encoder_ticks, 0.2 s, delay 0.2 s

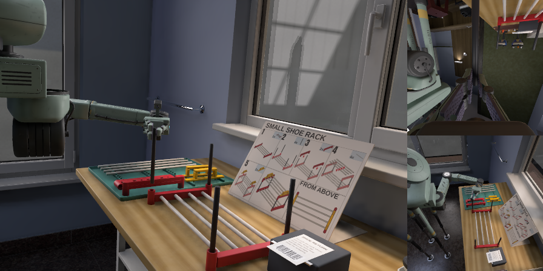R joints -80 95 95 104 -3 96 96, 544 23 1024, -49 -87 0, 87 -49 0, 11. Torso joints 616. Base. Camera 94 -875 1200, 57 81 -18, 82 -56 7
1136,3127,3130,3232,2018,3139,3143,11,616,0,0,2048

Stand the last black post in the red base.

1140,3105,3160,3228,2049,3137,3167,0,615,0,0,2048
